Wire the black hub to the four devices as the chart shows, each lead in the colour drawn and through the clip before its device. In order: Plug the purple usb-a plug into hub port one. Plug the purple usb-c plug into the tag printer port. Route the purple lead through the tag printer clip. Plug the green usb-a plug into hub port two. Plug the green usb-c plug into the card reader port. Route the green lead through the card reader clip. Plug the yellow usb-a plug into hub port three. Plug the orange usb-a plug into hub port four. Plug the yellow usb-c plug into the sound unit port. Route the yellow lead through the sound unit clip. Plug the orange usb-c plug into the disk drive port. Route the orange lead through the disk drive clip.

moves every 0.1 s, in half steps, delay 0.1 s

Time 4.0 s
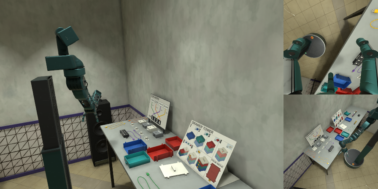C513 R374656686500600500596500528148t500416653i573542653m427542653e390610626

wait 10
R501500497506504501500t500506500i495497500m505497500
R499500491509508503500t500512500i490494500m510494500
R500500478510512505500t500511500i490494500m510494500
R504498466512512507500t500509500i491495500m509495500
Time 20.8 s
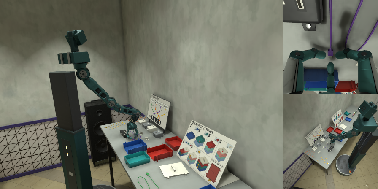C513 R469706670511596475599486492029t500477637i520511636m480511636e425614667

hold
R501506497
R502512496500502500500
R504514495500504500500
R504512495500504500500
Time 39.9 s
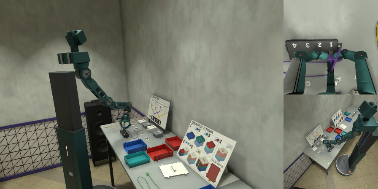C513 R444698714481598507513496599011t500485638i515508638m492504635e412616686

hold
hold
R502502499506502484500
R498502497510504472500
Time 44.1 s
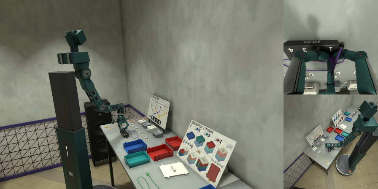C513 R442702714512599510513489599010t500485636i515508637m493504633e396625678

R502506503t500499500i500500501m499500500
R502504503t500498500i501501500
R501500502t500498500i502501500m498501500
R500490500t500498500i502501500m498501500
R500476500502500496500t500495500i505503500m493504501
R507452503503500479500t500494499i505503499m490506502
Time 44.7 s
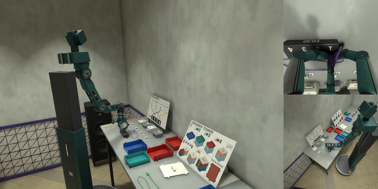C513 R442701714512599510513488598015t500482637i516509637m492505633e396625677

R509436503505502463500t500496500i503501499m491505503
R507448503505502471500m494504502
R501474502
R501492502m498501501
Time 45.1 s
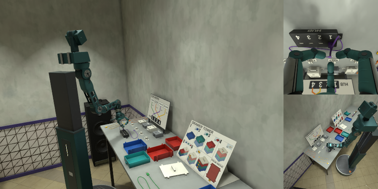C513 R444690715530594513511483598028t500477636i520512637m482510635e390628672

hold
hold
hold
hold
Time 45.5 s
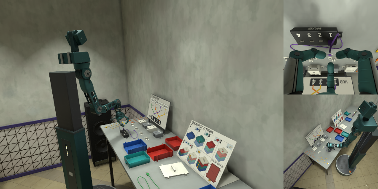C513 R445689715531594513511483598029t500477637i520512637m481511636e389628672

R506482506504496495500t500502499i498499499m501499499
R511466510508492490500t500505497i494496496m506496496
R508458497510490489500t500501499i498499499m502499499
R502458482508490490500t500504498i494497497m506497497
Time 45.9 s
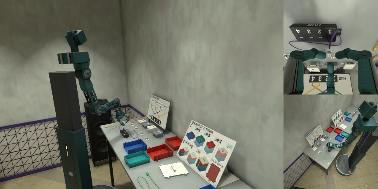C513 R446685716534593517507480598026t500479636i518511635m482510635e388628671

R497462462505492490500t500499502i501501502m498501502
R492468451503494491500t500501500i498499500m502499500
R487476451501496494500t500499502i503501503m497502503
R488484460501496497500
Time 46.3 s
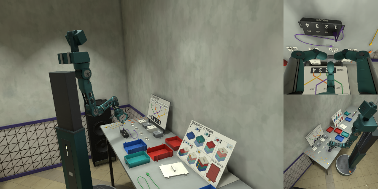C513 R445676709539589523499475597021t500480636i516509635m484509635e382630662

R493490474t500499501i502501501
R496496486
R498498494
hold
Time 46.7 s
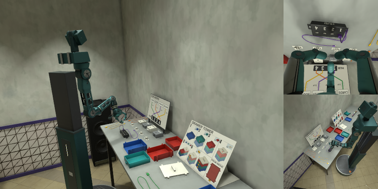C513 R443674703540589524497475597024t500480636i518510636m483510637e378631657

hold
hold
B504500500
B515500500
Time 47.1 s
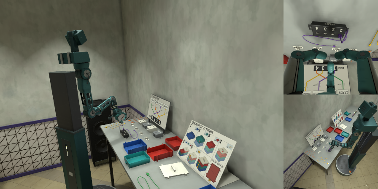C513 R443674703540589524497475597024t500479636i518510636m482510637e378631656

B530500500
B544500500
B553500500
B557500500
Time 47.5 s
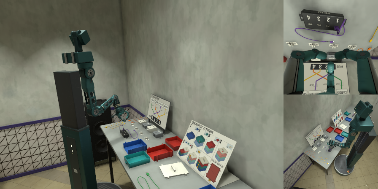C513 R451673714540588524497474597024t500479636i518510636m482510637e385631666

R502502503 B555500501
B548500501
B537500501
B522500500
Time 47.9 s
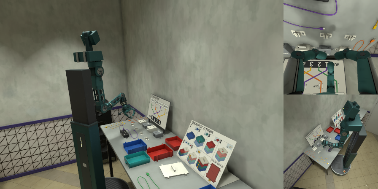C513 R465674734539589524497475597024t500479636i518510636m482510637e398631685

hold
hold
hold
hold
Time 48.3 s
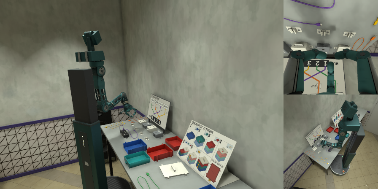C513 R466674736540589524497475597024t500479636i518510636m482510637e401631690

hold
hold
R501504502
R499514498e500514500
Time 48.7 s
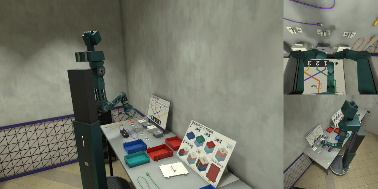C513 R466674736540589524497475597024t500479636i518510636m482510637e401631690

R498528497e500530500
R499536498e500540500
R501530502e500534500
R501516502e501518502
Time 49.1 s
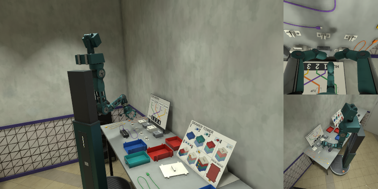C513 R466680736540589524497475597024t500479636i518510636m482510637e401636690

R501504502
hold
hold
hold
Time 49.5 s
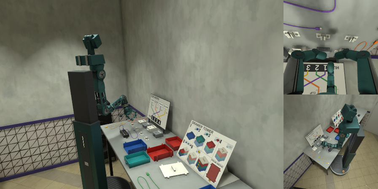C513 R466681736540589524497475597024t500479636i518510636m482510637e401638690

R500500493498484501500
R502500484498468504500
R502500477496456505500
R502500475493448504500
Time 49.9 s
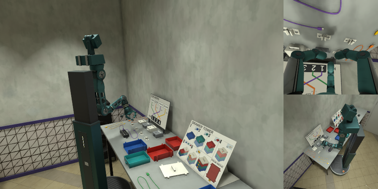C513 R466681734534590529483476595024t500479636i518510636m482510637e400638688

R501502473493444504500
R502504475493444504500
R502510477492444503500
R501516483493442500500
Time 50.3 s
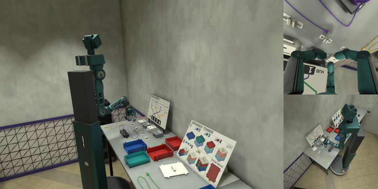C513 R466682729517592535446479582024t500479636i518510636m482510637e396638684

R500520486493444500500
R501520487493446500500
R502522492493446500500
R501524494492444498500
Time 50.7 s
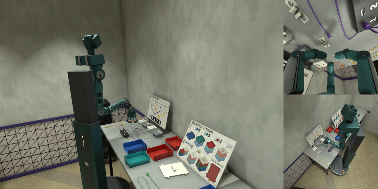C513 R466686726502594534417482554024t500479636i518510636m482510637e393638684

R502524496492444498500
R501526497492446498500
R501528497493460497500
R501532497496478498500
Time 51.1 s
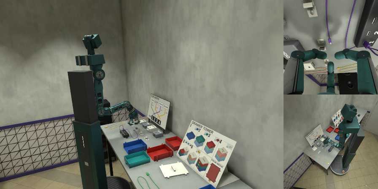C513 R466692725490596527403485518024t500479636i518510636m482510637e395638685

R499526498499490498500
R499518498
hold
hold
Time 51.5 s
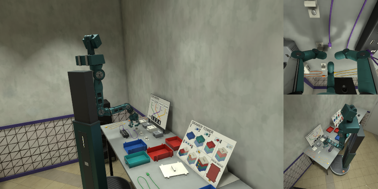C513 R466697725489596525402486511024t500479636i518510636m482510637e395638685

hold
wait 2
R499516503
R499530503500498500500
R501536504
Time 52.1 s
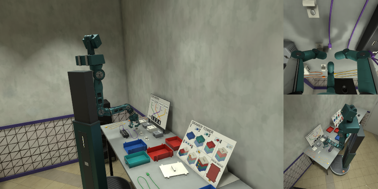C513 R466699725489596525402486511024t500479636i518510636m482510637e395638685

R501534504501498502500
R499530503
R500526500
R500518500
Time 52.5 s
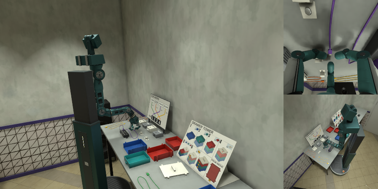C513 R466706726488596525402485510024t500479636i518510636m482510637e396638686

R500510500
R502506499
hold
R500502500
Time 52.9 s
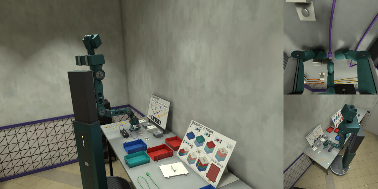C513 R466708725489596525402486510024t500480636i518510636m482510637e396638686

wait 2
Rt500503501i498499501m503498500
Rt500505501i496498501m505497500
Rt500505500i496498500
Rt500504500i495497500m504497500
Rt500501499i498499499m502499499
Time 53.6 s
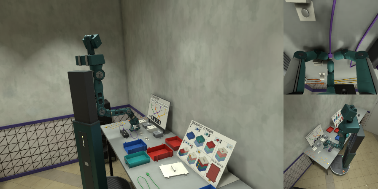C513 R466708725489596525402486510016t500484637i515508637m486508637e396638686

Rt500502499i497498498m503498498
R500498500
R500492500
R500484500
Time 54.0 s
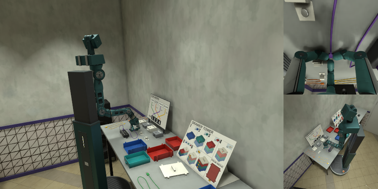C513 R466708725488596525402486510012t500485636i513507636m489506635e396638686

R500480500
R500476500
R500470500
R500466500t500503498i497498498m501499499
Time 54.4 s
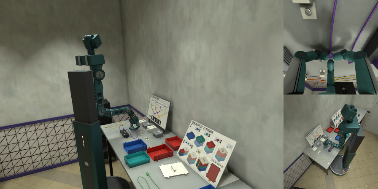C513 R466704725489596525402486510011t500485637i513507636m490506635e396638685

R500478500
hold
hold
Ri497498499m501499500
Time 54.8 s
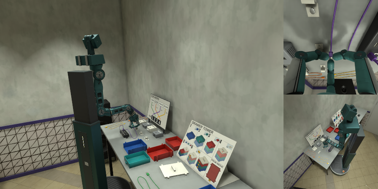C513 R466700725489596525402486510008t500487635i512507635m491505634e395638685

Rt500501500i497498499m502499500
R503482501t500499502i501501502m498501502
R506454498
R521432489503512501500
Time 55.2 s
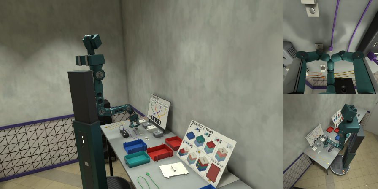C513 R466698725488596525402486510004t500488635i509505634m492505635e395638685

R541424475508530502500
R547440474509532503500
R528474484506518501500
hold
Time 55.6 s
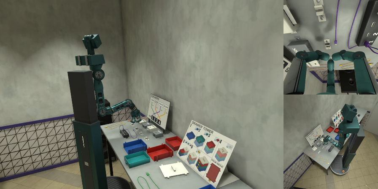C513 R473684722492595532404484525008t500487637i511506636m489506636e399638687

hold
R482500512497496499500t500499500i501501500m499501501
R465504523492494498500t500493500i506503500m494504501
R459526529488490496500t500492500i507504500m493504500
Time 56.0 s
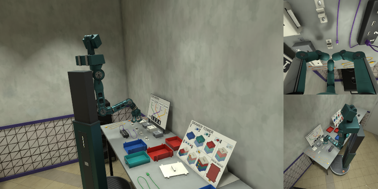C513 R473683722493595532405484526009t500487637i511506636m489506636e399638687

R462548530486488497500t500494500
R473556520489490498500
R488550508494494499500
R497534502
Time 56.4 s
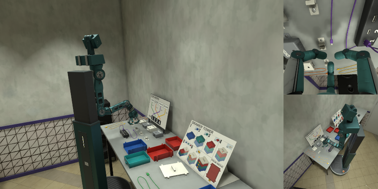C513 R466692727493597522403489520024t500480637i518510636m483510636e395638685

R500518500
hold
hold
R500500500
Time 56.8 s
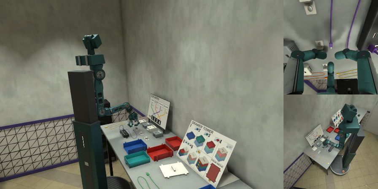C513 R465697727493597522403489519025t500479637i518510636m482510636e395638685

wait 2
R500514500499502498500
R497530499499506498500
R497536499500508500500
R497536499500508500500
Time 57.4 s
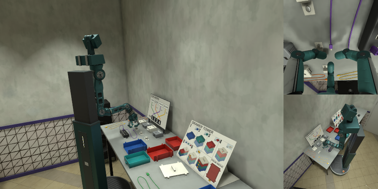C513 R465700727494598521403489521025t500479637i518510636m482510636e395638685

R498532501
R500526500
R500518500
R500510500
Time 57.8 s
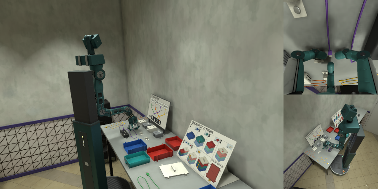C513 R465707727494597522404489525025t500479637i518510636m482510636e396638685

R500506500
hold
hold
hold
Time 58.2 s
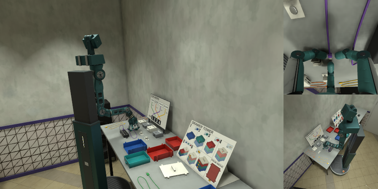C513 R465709727495597522404489525025t500479637i518510636m482510636e396638685

Rt500506500i496498500m504498500
hold
Rt500506500i496498500m504498500
Rt500504500i496497500m504498500
Rt500501499i498499499m502499499
